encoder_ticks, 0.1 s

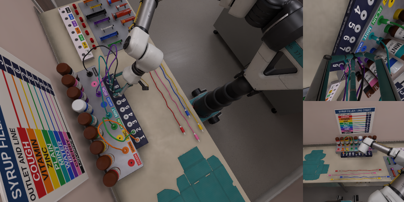R joints 84 62 -90 108 -129 66 -118, 635 -288 94, 60 -9 -79, 79 -9 61, 8, tips 0 -7 197, 11 5 199, -11 4 200. Torso joints 392. Base. Camera 624 -16 784, -18 -20 -96, -88 48 7
3004,2753,1027,3281,583,2799,705,8,0,-7,197,11,5,199,-11,4,200,392,0,0,2048

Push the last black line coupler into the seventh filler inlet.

3004,2753,1027,3281,583,2799,705,0,0,2,194,-7,-4,192,8,-5,192,392,0,0,2048
